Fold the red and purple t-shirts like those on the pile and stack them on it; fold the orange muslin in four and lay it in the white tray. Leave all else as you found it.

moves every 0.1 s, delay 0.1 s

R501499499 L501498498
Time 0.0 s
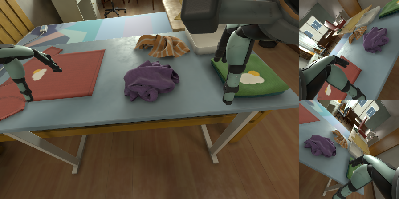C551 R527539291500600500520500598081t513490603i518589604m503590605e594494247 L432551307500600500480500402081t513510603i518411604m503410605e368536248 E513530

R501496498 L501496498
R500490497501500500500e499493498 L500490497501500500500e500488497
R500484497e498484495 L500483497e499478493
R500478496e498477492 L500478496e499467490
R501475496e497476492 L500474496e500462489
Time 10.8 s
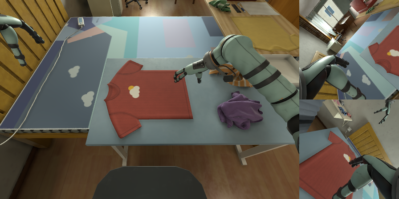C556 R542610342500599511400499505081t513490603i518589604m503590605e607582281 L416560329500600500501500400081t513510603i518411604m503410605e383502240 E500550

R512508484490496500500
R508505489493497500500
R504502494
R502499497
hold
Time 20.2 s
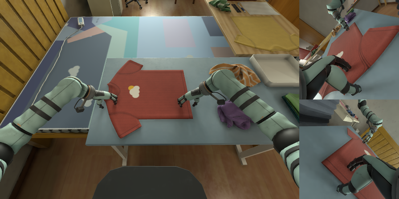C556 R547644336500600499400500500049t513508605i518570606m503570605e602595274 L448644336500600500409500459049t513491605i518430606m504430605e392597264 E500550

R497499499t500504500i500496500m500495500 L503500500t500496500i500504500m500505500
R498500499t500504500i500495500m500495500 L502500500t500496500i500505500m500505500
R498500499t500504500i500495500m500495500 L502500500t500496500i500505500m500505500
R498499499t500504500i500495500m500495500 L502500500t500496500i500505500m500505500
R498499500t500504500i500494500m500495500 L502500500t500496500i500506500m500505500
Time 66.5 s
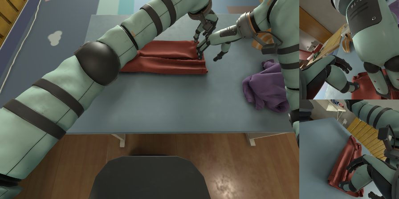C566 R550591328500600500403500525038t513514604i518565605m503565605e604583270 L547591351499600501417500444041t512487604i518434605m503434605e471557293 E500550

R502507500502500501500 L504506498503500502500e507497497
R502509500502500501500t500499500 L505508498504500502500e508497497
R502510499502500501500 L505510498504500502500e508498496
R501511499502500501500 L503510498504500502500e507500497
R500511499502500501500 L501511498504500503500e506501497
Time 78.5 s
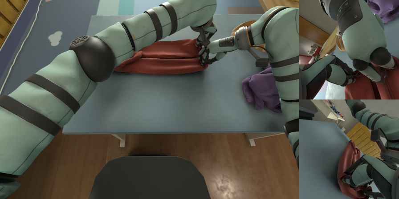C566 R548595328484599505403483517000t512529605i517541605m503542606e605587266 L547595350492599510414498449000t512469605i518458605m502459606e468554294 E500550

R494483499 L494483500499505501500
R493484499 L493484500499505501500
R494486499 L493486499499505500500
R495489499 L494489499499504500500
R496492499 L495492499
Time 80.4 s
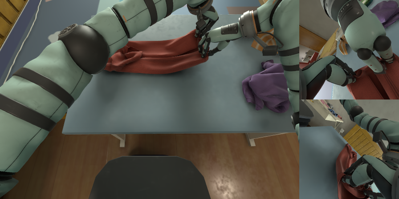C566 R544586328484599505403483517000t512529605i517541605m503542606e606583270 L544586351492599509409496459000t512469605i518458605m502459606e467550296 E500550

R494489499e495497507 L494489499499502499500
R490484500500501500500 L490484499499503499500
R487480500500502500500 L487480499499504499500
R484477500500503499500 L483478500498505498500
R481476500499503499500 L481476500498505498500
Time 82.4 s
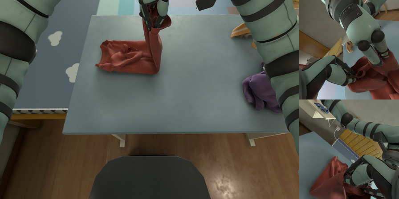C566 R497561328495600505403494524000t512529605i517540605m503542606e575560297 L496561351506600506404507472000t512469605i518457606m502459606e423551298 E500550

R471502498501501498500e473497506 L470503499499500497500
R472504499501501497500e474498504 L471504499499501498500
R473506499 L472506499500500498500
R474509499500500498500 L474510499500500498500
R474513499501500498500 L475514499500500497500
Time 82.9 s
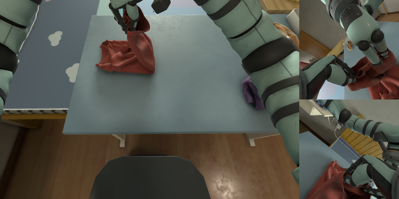C566 R481565328500600505403499524000t512529605i517540605m503542606e561558299 L481565351511599506405512472000t512469605i518457606m502459606e412556293 E500550

R475517499501500498500 L475516499500500497500
R477518499500500498500 L476518499500500498500
R478518499500500497500 L478519499500500498500
R479519499501500497500 L479519499500500498500
R481520498501500498500 L480520499499500498500
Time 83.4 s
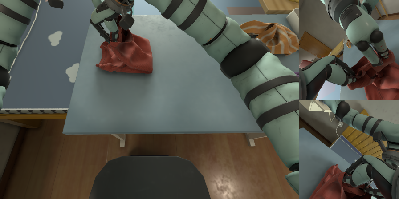C566 R468575328506600504403504524000t512529605i517540605m503542606e549560298 L467575351516599506405517472000t512469605i518457606m502459606e404565286 E500550

R483520498501500498500 L482521499499500498500
R485519499501500498500e488500498 L485520499500500498500
R488518499500500498500e490498499 L488518499501500498500
R492513499 L492514499t504468484
R495508498 L495509499500500499500
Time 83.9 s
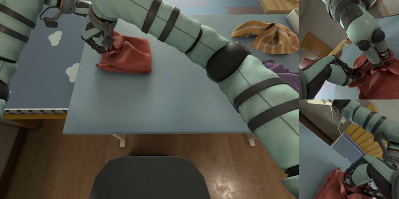C566 R459586328510599505403509524000t512529605i517540605m503542606e543561297 L459586351520598506406521473000t512469605i518457606m502459606e400571281 E500550

R498504499501500500500 L498503499
hold
hold
hold
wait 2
R503497498 L503498499
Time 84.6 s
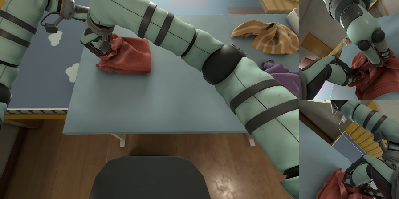C566 R458588328510599506403509524000t512529605i517540605m503542606e542562296 L458588351521598505406522472000t512469605i518457606m502459606e400572281 E500550

hold
L502498499
hold
hold
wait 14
R501499499500500499500 L501500499500501499500
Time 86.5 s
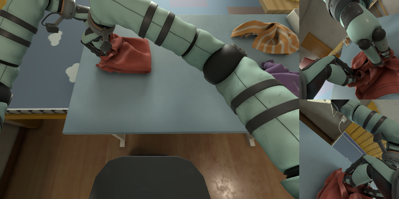C566 R459588328510599506403509524000t512529605i517540605m503542606e543562297 L458588351521598505406522472000t512469605i518457606m502459606e400572281 E500550

R500501499 L500501500
R499502498500500498500 L499502500500500499500
R498503498500500498500 L498503500500500498500
R497504498500500498500 L497505500500501497500
R497505498500500497500 L497506500500501496500
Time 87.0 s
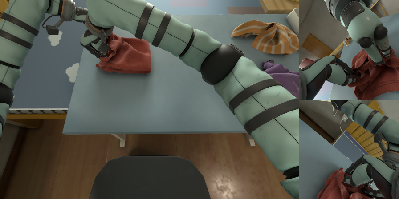C566 R457590328514599505404512524000t512529605i517540605m503542606e540562296 L457591352525597505407525474000t513469605i518457606m502459606e401574280 E500550

R497505498500500497500 L497506500500501497500
R497505499500500497500 L497506500500501497500
R498505498501500497500 L497506500500501497500
R498505498501501497500 L497507501500501497500
R498505498500500497500 L498506501500501497500
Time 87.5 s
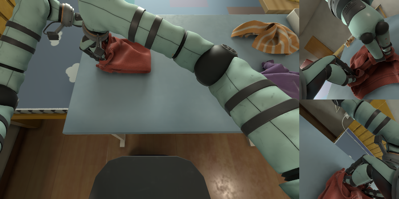C566 R456594328520598505405518525000t512529605i517540605m503542606e536561295 L455595353531595504408531476000t513469605i518457606m502459606e402577279 E500550

R498504499500500498500 L498504500500500497500
R498502499500500499500 L498502499500500498500
R499500498500500499500 L499501499
R500499498
L501499499
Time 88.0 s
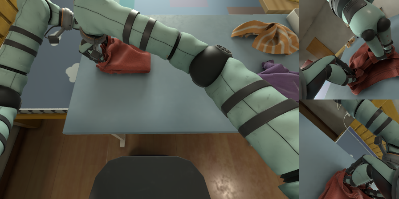C566 R455596328523597505405521524000t512529605i517540605m503542606e534561294 L454597353534594504409534476000t513468605i518457606m502459606e403578279 E500550

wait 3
Rt505532485 Lm502512493
Rt503524490i499488494m501494496 Lt503476489i498513493m502506495
R501498499t502507497i500503499m500506499 L500497499t501495496i499498498m501493498
Rt501493500i500515501m500512500 Lt500509500i499487500m500482501
Rt501490500i501518500m499516500 Lt499513500i500486500m500487500
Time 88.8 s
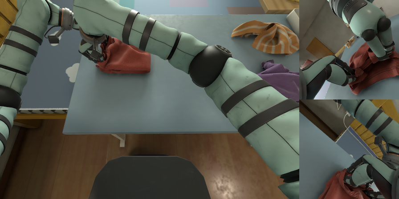C566 R455596328523597505405521524003t512530604i517545605m504547605e534561294 L454597353534594504409534476003t513468603i518453605m504452605e403578279 E500550

Rt501487500i501518499m500514499 Lt499516501i500485500m500487500
Rt500493500i500508500m500507500 Lt500508500i500493500m500495499
Rt500498500i500502500m500502500 Lt500502500i500498500m500498499
Li500501500
R501498499m500499500
R500497499i500499500 L500498499
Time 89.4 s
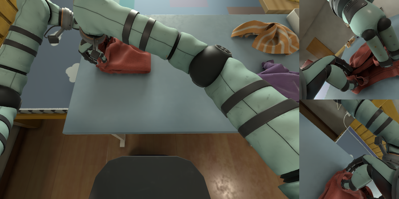C566 R454596328523597505405521524027t513520605i518559605m503559605e534561294 L454597353534594504409534476027t513480604i518441605m504441605e402578279 E500550

R499497498 L499497499
R499497498 L498496499
R499497499
L499497499
R500497499
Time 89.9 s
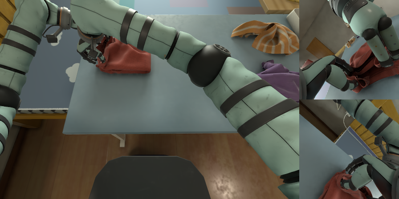C566 R453595328523597505405521524026t513520605i518559605m503559605e533560294 L453597353534594504409534476026t513480604i518441605m504441605e402578279 E500550

hold
hold
hold
hold
R497495499 L497494499
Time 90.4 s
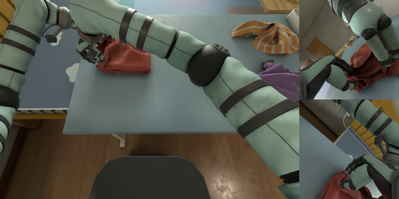C566 R453595328523597505405521524026t513520605i518559605m503559605e532560294 L453596353534594504409534476026t513480604i518441605m504441605e402577279 E500550

R493490498500500501500 L493489499500500501500
R490485497500500502500 L489484499500500502500
R490481496500500503500 L488481499500500503500
R498477494500502504500 L488478500500500504500
R508474491499504506500 L489476500499501505500
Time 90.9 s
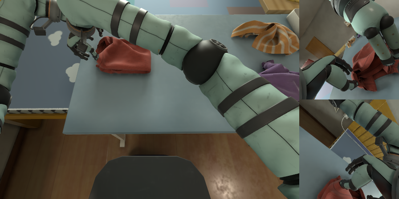C566 R449587326519598505405517525026t513520605i518559605m503559605e530556294 L447589354530595504408530476026t513480604i518441605m504441605e399572280 E500550

R517474486499505506500 L491477499498500507500
R523476483498505506500 L493478498498500507500
R526479482498504506500 L495480498499500506500
R527482483498504505500 L497484498499500506500
R526486485498504503500 L499487498499500505500
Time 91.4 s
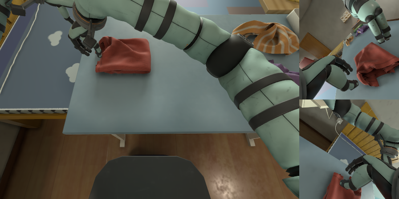C566 R460576318507600501406506533026t513520605i518559605m503559605e546557299 L442578354519598501405518475026t513480604i518441605m504441605e397562283 E500550

R526489487499503501500 L500490498
R526490488499502500500 L501491498500500501500
R526491489499502500500 L501492498500500502500
R528491489499503501500 L501493498
R529491489499503501500 L501493497500500501500
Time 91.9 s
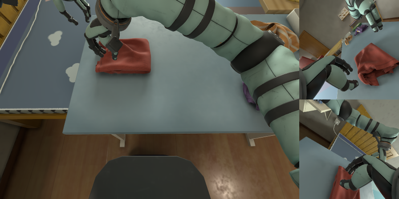C566 R474571312505600500408504538026t513520605i518559605m503559605e560556300 L442575353515599500404515475026t513480604i518441605m504441605e397559283 E500550

R529492489 L502493497500500502500
R530493489500502500500e526501497 L502493497
R531493490500503501500e528502495 L502494497501500501500
R532493491499503501500e529500494 L501495497501500502500
R533494491499502500500e531499492 L501495497500500502500
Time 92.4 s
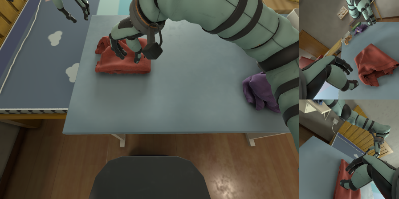C566 R490567307503600500410502543026t513520605i518559605m503559605e576555298 L442572352512599501404512475026t513480604i518441605m504441605e396557283 E500550

R534495492499502500500e531499491 L502495496
R535495492499503501500e533500488 L502495496500500501500
R536495492e533501486 L502496497500500502500
R537496494500502500500e533501484 L502496497500500502500
R537497495500503500500e533502481 L502497496
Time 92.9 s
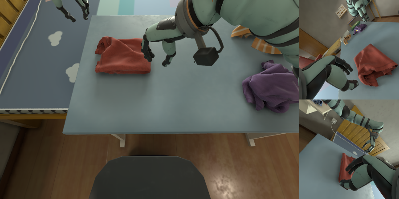C566 R508565304501600500412501547026t513520605i518559605m503559605e594555291 L443571351509600500404509475026t513480604i518441605m504441605e396556283 E500550

R534498495 L502497496500500501500
R530498496499502500500 L502497496
R524499497 L501499497500500501500
R516499498500501500500 L501499498
R508499499
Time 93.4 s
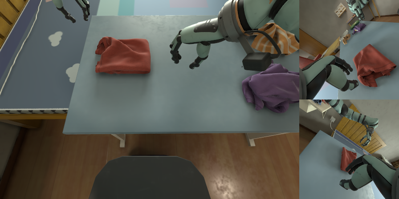C566 R522566303500600500413500550026t513520605i518559605m503559605e607555282 L443571350508600500403507475026t513480604i518441605m504441605e395556283 E500550

hold
hold
hold
hold
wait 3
R504498499 L505498498500501501500t500506500i500494500m500494500
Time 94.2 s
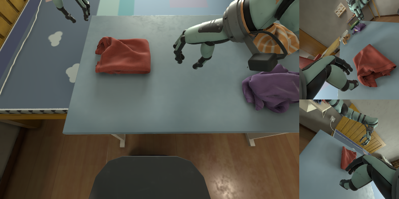C566 R523566303500600500413500550026t513520605i518559605m503559605e608555282 L443571350508600500403508475026t513480604i518441605m504441605e395556283 E500550

R509498498500501500500 L511498497500502502500t500512500i500489500m500488500
R515497497500502500500 L519498495500502502500t500517500i500484500m500484500
R520497497500502500500e514503486 L525499494501503502500i500487500m500487500
R524497497500502500500e516503483 L529501494501504503500
R526496497500503500500e518500479 L532501494500504503500
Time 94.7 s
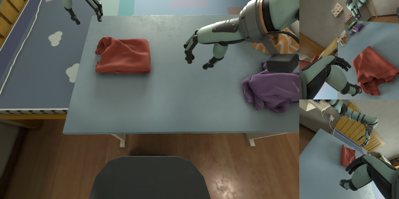C566 R532565302500600500415500552026t513520605i518559605m503559605e615555275 L454571348503600500402503481060t512496605i518424605m504424605e399556286 E500550

R527495496500503500500e518498477 L532502494500504503500
R527496496500502499500 L532503493500504503500t500501500
R526497496500502499500 L531504493500504503500
R525496496500503500500 L530504493500505503500
R524496496500503500500 L530505493500504503500
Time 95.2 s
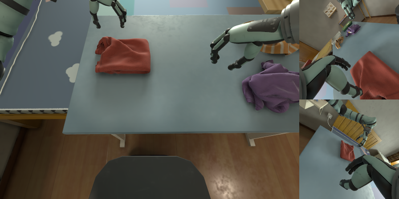C566 R546563301499600500418499557026t513520605i518559605m503559605e625553261 L471574345497600500401497488062t512498605i518423605m504424605e408556292 E500550

R524496496500503499500e510500480 L529507493500503503500
R524496496500503499500 L528510494500504503500
R523496496499503500500 L528513494500504503500
R522495496499503500500 L528515494500503503500
R521495496500503499500 L527517493500503502500
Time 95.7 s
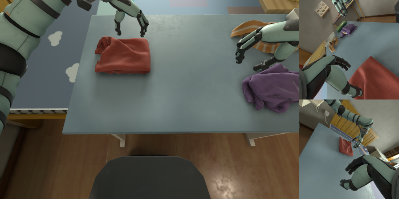C566 R559561299499600500421499561026t513520605i518559605m503559605e630553249 L487581343490600499401490495062t512498605i518423605m504424605e419558296 E500550

R519496496500503499500 L523517494501503502500
R516497496500502499500 L519515495501503502500
R512497497500501499500 L514511496500502502500
R508497498500501499500e500505498 L509507497500501501500
Re499504502 L504503497
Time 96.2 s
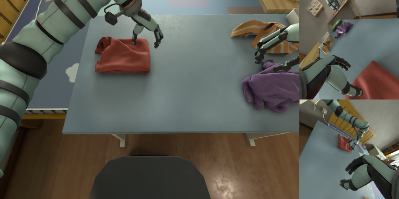C566 R567560298500600500423500564026t513520605i518559605m503559605e632555243 L496589341487599500401487499062t512498605i518423605m504424605e427561297 E500550

hold
hold
hold
R500498498
hold
L498499499
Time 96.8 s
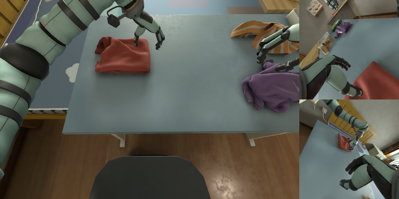C566 R568560298500600500423500564026t513520605i518559605m503559605e632555243 L497589341487599500401487500062t512498605i518423605m504424605e427562297 E500550

R499499499 L497499499
hold
hold
hold
L499500499500500501500
L499502500
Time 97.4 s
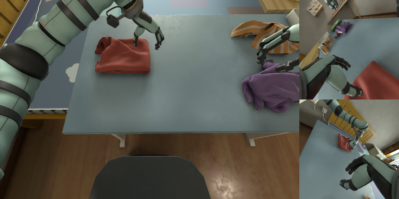C566 R568560298500600500423500564026t513520605i518559605m503559605e632555243 L496589341487599500401487500062t512498605i518423605m504424605e427562297 E500550

L499505500500500501500
L499507500500500501500
L499509501500500502500
L499510501
L499511500500500502500
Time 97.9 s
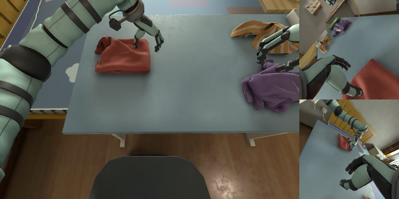C566 R568560298500600500423500564026t513520605i518559605m503559605e632555243 L496594341484599500401484500062t512498605i518423605m504424605e428563296 E500550

L498511499
L499511499501500501500
L499510499
L499509499
L499508499
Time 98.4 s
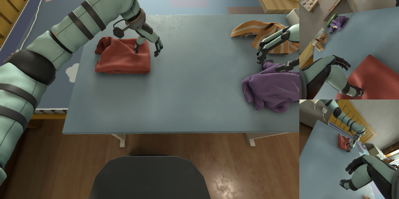C566 R568560298500600500423500564026t513520605i518559605m503559605e632555243 L496600342482598500402482500062t512498605i518423605m504424605e429567295 E500550

L499506499
L500503499
L500501499
hold
hold
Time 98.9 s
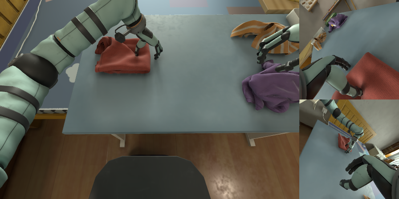C566 R568560298500600500423500564026t513520605i518559605m503559605e632555243 L496603342482598500402482500062t512498605i518423605m504424605e429568295 E500550

hold
L497498499500500501500t500498500i500502500m500502500
L496498499500500502500t500495500i500505500m500505500
L496499499500500502500
L496499499500500502500t500495500i500505500m500505500
L496498499500500503500t500495500i500505500m500505500
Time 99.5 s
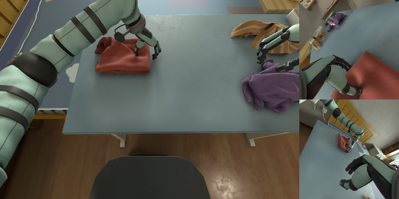C566 R568560298500600500423500564026t513520605i518559605m503559605e632555243 L495603342479598500402479500053t513494605i518428605m504428605e429567295 E500550

L496499499500500503500i500505500m500505500
L496499499500500503500t500496500i500505500m500505500
L496499499500500503500t500496500i500505500m500505500
L497499499500500504500t500496500i500505500m500505500
L497499499500500505500t500496500i500505500m500505500
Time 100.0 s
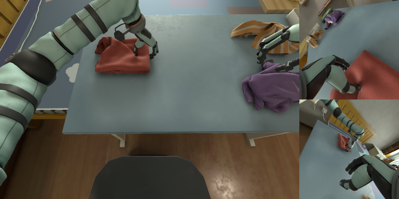C566 R568560298500600500423500564026t513520605i518559605m503559605e632555243 L493603342472596500404472500040t513488605i518435605m504436605e429565296 E500550

L496499499500500505500t500496500i500505500m500505500
L496499499501500505500t500496500i500505500m500505500
L496499499501500506500t500496500i500505500m500505500
L497499498500500507500t500496500i500505500m500505500
L497499498500500509500t500495500i500505500m500505500
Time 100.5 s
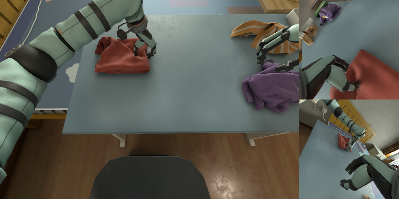C566 R568560298500600500423500564026t513520605i518559605m503559605e632555243 L491603342462592500408462500028t513483605i518442605m504443605e431563297 E500550

L497499499500500509500t500495500i500505500m500505500
L496499499500500506500t500495500i500505500m500505500
L496500499t500495500i500505500m500505500
L496500499t500495500i500505500m500505500
Lt500494500i500505500m500505500
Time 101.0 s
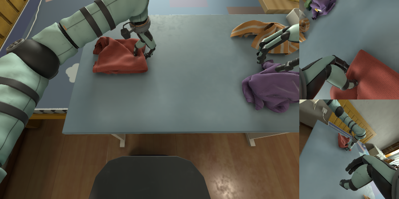C566 R568560298500600500423500564026t513520605i518559605m503559605e632555243 L489604342454589500411454500016t513478605i518449606m504449606e433561298 E500550

L498499499t500494500i500506500m500505500
Lt500493500i500506500m500506500
Lt500492499i500507499m500506499
Lt500491499i500507499m500506499
Lt500496499i500507498m500507499
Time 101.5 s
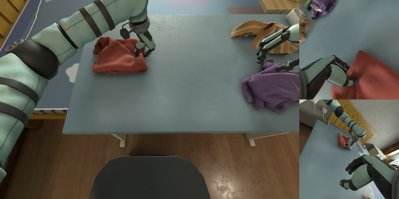C566 R568560298500600500423500564026t513520605i518559605m503559605e632555243 L489604342454589500411454500006t512474606i518455606m504455606e433561298 E500550

Li500507498
Lt501488497i499506498m500503498
Lt502476492i498511495m500506496
Lt504466486i497518492m501509494
Lt504464483i498520489m501511493
hold
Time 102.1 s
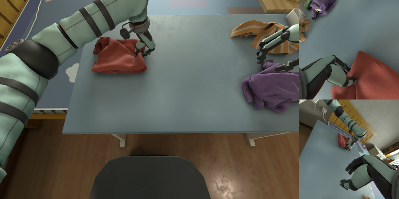C566 R568560298500600500423500564026t513520605i518559605m503559605e632555243 L489604342454589500411454500003t512473606i517458605m505457606e433561298 E500550

hold
hold
hold
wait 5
L498496499
L498492499
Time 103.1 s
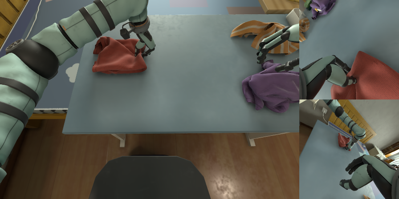C566 R568560298500600500423500564026t513520605i518559605m503559605e632555243 L489603342454589500411454500003t512472605i517458605m503456606e433560298 E500550

L497487499
L496482498500500499500
L495479498500500498500
L494477498500500498500
L494476499500500498500
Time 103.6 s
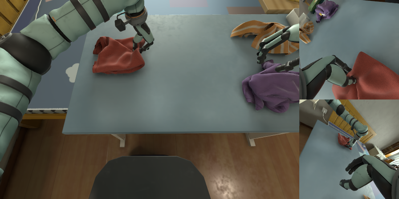C566 R568560298500600500423500564026t513520605i518559605m503559605e632555243 L487595341455590500410455500002t512472605i517458605m503456606e430556299 E500550

L494476499500500497500
L493476498500499496500
L492476497501498495500
L492476497501497495500m501512493
L492476497500497494500
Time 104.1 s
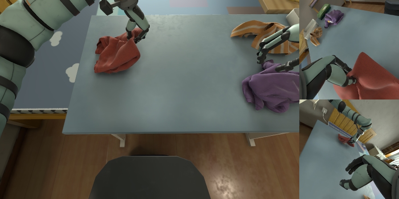C566 R568560298500600500423500564026t513520605i518559605m503559605e632555243 L484582341462593500407462497002t512472605i517458605m503456606e424550298 E500550

L492477497500498494500
L491477496501498495500
L492477496501498495500
L493477496501497495500
L493476495501496494500
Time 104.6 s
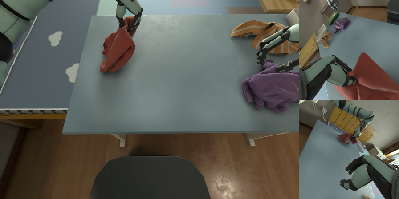C566 R568560298500600500423500564026t513520605i518559605m503559605e632555243 L481570339472596500404472492002t511472605i517457605m502456606e417545297 E500550

L493477494501494493500
L494477494500492493500
L495477493501492493500e490498496
L495477491501491492500
L495478491501491492500
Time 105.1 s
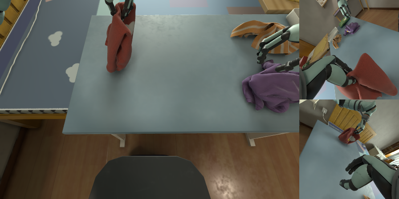C566 R568560298500600500423500564026t513520605i518559605m503559605e632555243 L478558336485599500404486478002t511471605i517457605m502455606e409543294 E500550

L495480491501492494500
L496482492501493495500
L498486494501495495500
L498491495500496496500
L498495497
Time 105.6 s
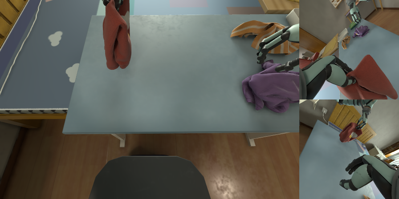C566 R568560298500600500423500564026t513520605i518559605m503559605e632555243 L477551333495600500406495466002t511471605i517457605m502455606e404541291 E500550

hold
hold
hold
hold
hold
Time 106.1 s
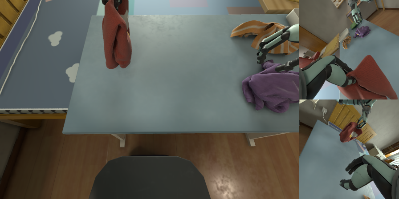C566 R568560298500600500423500564026t513520605i518559605m503559605e632555243 L477550333495600500406495466002t511471605i517457605m502455606e404540291 E500550

hold
hold
hold
hold
hold
